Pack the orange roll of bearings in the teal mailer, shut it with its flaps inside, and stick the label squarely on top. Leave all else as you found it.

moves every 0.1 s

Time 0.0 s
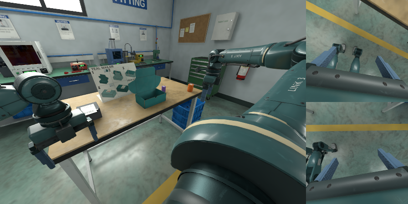C530 R576567384500600500565500576110e590506310 L436575304500600500564500576110e399534240 E450530

hold
R500503500 L500503500
R500510500e500509500 L500510500e500509500
R500518500e500518500 L500518500e500518500
R500524500e500523500 L500524500e500524500
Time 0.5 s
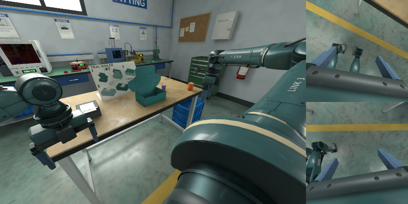C530 R576568384500600500565500576110e590505310 L436576304500600500564500576110e399533240 E450530

R500526500e500523500 L500526500e499525500
R500525500e500523500 L500525500e499524500
R500521500e500522500 L500521500e500522500
R500514500e500520499 L500515500e501517500
R500506500 Le500509499
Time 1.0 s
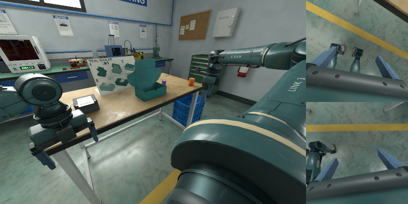C530 R576567384500600500565500576110e590506310 L436576304500600500564500577110e399533240 E450530

hold
hold
hold
hold
hold
B500498500
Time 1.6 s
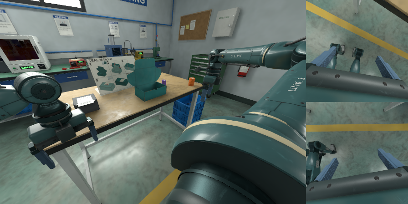C530 R576567384500600500566500576110e590507310 L436575304500600500564500576110e399534240 E450530

B501496499
B501493498
B502490497
B502487497
B503485497
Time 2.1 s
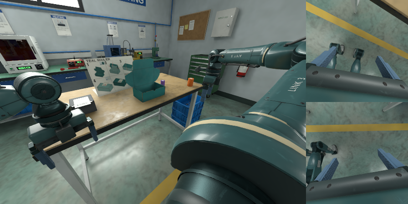C530 R576567384500600500566500576110e591507311 L436575304500600500564500576110e400534241 E450530

B503483496
B504480495
B504477494
B505475494
B505473494
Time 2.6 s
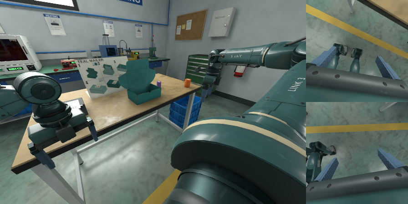C530 R576567384500600500566500576110e590507310 L436575304500600500564500576110e399534240 E450530

B506471493
B506469493
B506467492
B506465492
B506464491
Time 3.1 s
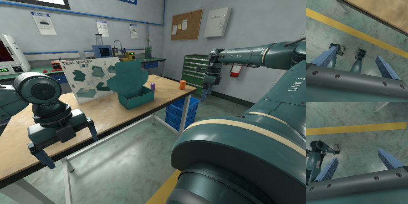C530 R576567384500600500566500576110e590507311 L436575304500600500564500576110e399534240 E450530

B507463491
B507462491
B507460491
B507460490
B507459490
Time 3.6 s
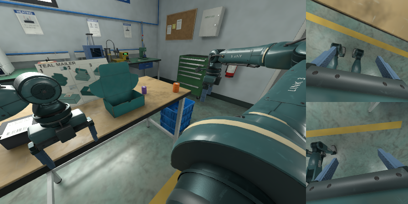C530 R576567384500600500566500576110e590507310 L436575304500600500564500576110e399534240 E450530

B508459490
B508459490
B508459490
B507459491
B507459491
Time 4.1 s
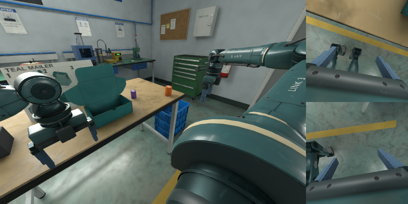C530 R576567384500600500566500576110e592507312 L436575304500600500564500576110e400534242 E450530

B507459490
B507460490
B507462491
B507463491
B507464491
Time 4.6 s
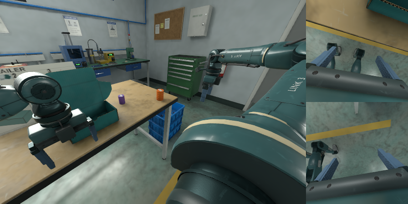C530 R576567384500600500566500576110e590507310 L436575304500600500564500576110e399534240 E450530

B506466492
B506467493
B505469493
B505471493
B505473493
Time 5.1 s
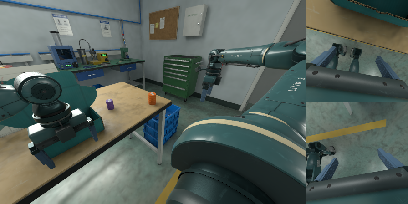C530 R576567384500600500566500576110e590507310 L436575304500600500564500576110e399534240 E450530

B505475494
B504477495
B504480495
B503483496
B503485496
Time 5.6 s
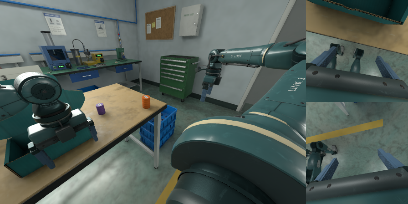C530 R576567384500600500565500576110e590507310 L436575304500600500564500576110e399534240 E450530

B502487497
B502490497
B501493499
hold
hold
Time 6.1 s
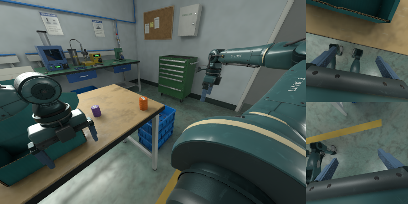C530 R576567384500600500565500576110e590507310 L436575304500600500564500576110e399534240 E450530

hold
E504500
E523500
E553500
E588500
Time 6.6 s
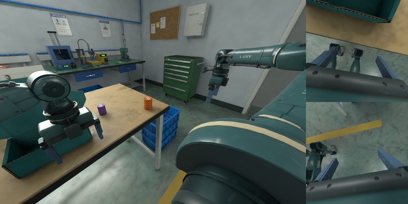C530 R587567377500600500571500570110e596507303 L442575309500600500570500571110e400534248 E455530

E615500
E628500
E624501
E604501
E570500
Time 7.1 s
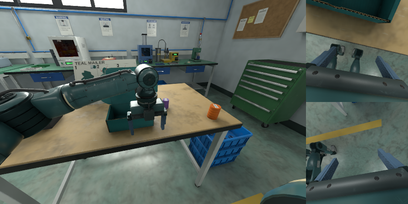C530 R656567299500600500599500516110e621506233 L498575327500600500598500518110e429534301 E490530

hold
hold
hold
hold
hold
hold
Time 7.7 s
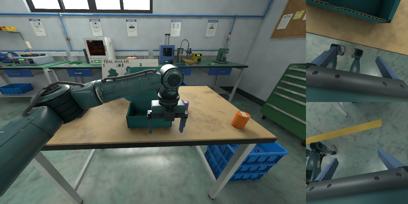C530 R664567278500600500600500503110e620507217 L511575326500600500600500505110e439534309 E497530

R492500510506486497500 L482490502502505499495
R485499520511471494496 L463479503504510497489
R479497525514465492500 L453473504504513496500
R478498526514465493497 L455474505504514497492e454488488
R478499527513464494500 L457475509505514497500e458487486
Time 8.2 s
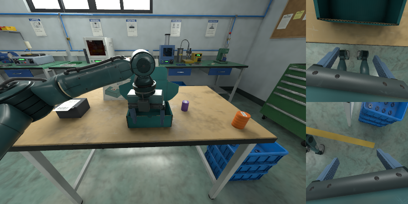C530 R655567288505597522584484551104e619510210 L491564328506600507599495485093e421530306 E497530

R477499526512464494500 L458474512505515497493e461492485
R476499527512464494500 L458474515505516496500e463497484
R476499527512464493496 L459474518506517496492
R477499526512465492500 L462475522506518496500
R476500525512465491500 L464476527507520496490
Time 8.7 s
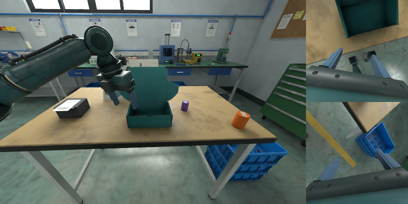C530 R643566302496590543533460586100e623519207 L470550338517598514589491455074e402528298 E497530

R477500525513465489500 L467477532508522495500
R477500525514466488495e507520503 L471478537508523494488
R478501525515467488500e507521504 L476481541509525494500
R479501524515467487500e507519507 L481483544510528494485
R479501523515468485500e506517507 L487487546511530493500
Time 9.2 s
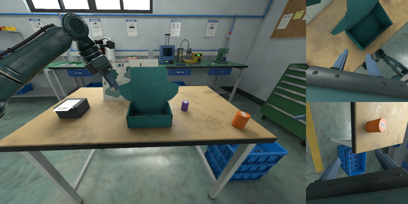C530 R633567314485580558476440576095e626530209 L457541356533593517562492422048e400529297 E497530

R479502523516470484495 L493490547511530492492
R482503521516473485500 L500498545509524494500
R484502518515475485500 L506504542507517496500
R485503517515476484500 L508506531505511498500
R484504519517475481500 L505503515
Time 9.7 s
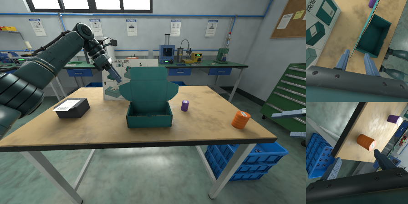C530 R622568326474567569425440530090e629536213 L457540378548587512526499404040e417526304 E497530

R484504519518475479495
R485504518519476477500
R487506518519477476500
R488508517519478475500
R489510517518480475500
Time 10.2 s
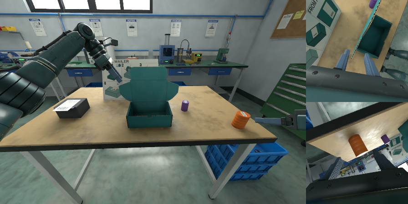C530 R615571336469555578405478478085e630541218 L457540378548587513527500404040e419525304 E497530

R489513517516482478500
R492511514512487484500
R496506507506494492500
L500500500
hold
hold
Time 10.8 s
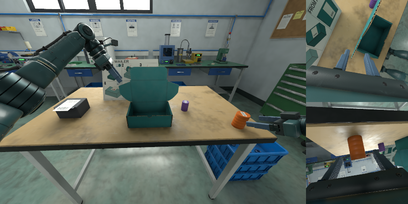C530 R612575341467550580408500462085e631543222 L457540378548587513527500404040e419525304 E497530

R496508510
R491515520500500500497
R489519524
R490516522500500500491
R491513520
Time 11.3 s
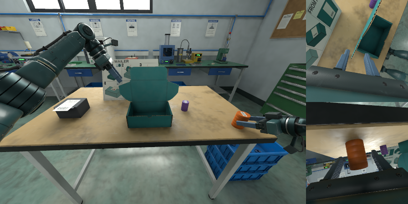C530 R608582349467550580408500462075e633543232 L457540378548587513527500404040e419525304 E497530

R493511517
R496507510
hold
hold
R501500499500500500465
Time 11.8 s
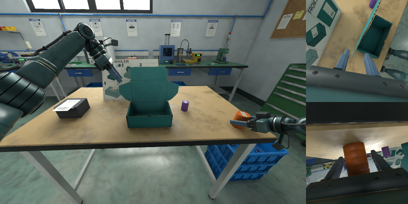C530 R606585354467550580408500462075e633543237 L457540378548587513527500404040e419525304 E497530

R500500500
hold
hold
hold
hold
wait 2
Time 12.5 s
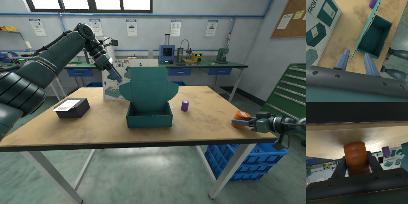C530 R606585354467550580408500462052e633543237 L457540378548587513527500404040e419525304 E497530

R500485500
R499470500500500501500
R494459501500502507500
R486461499499503515500
R477465500497504526500
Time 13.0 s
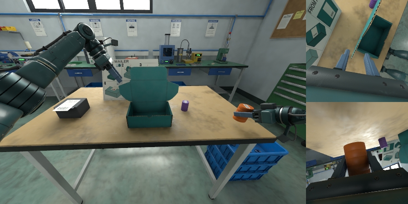C530 R603572354463548580407489464052e633543236 L457540378548587513527500404040e419525304 E497530

R469469500496505535500
R462473500494506539500
R460476500492505539500
R458478501491504539500
R457480502490504538500
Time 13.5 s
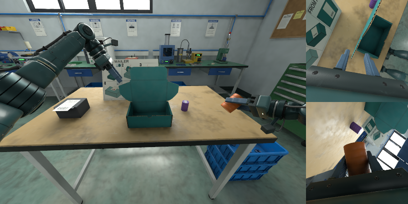C530 R584558355445526580433429477052e633543238 L457540378548587513527500404040e419525304 E497530

R455482502488503538500
R454484502486502537500
R453487502484502536500
R453488502482503536500
R452490503480503535500
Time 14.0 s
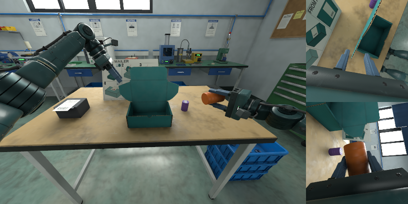C530 R560551356439506579494400503052e632544248 L457540378548587513527500404040e419525304 E497530

R451492504478503533500
R450495505476504531500
R450498505474505530500
R449500506473507528500e481490547
R449502507471508525500e474484550
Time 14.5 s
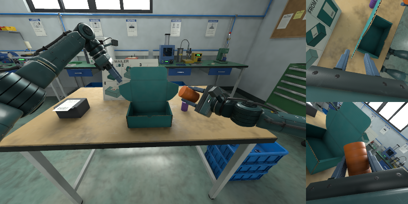C530 R536549359442507581545420539052e625541270 L457540378548587513527500404040e419525304 E497530

R450504507469511522500
R453507508468513518500
R456508508468516515500
R460511507468519511500
R465512506469522507500
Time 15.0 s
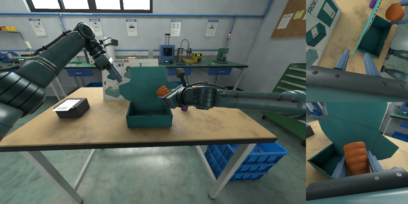C530 R510554364459541582581475553052e603530296 L457540378548587513527500404040e419525304 E497530

R471512506469524504500e442478532
R478512505470526501500e442479525
R481512504471526500500e442486520
R480514504473525500500e442496517
R480515506477522500500e444501513
